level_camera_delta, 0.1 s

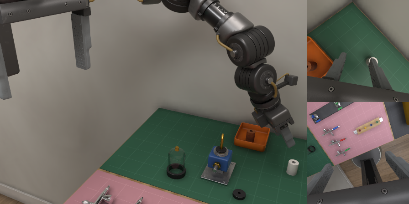R -135 150 385, 0 100 0, -61 0 -79, 110. L 348 467 732, 52 85 10, 18 0 -98, 48. Camera 553, 0 45 89, 100 0 0

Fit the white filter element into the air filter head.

R500500500 L518504465501511494500
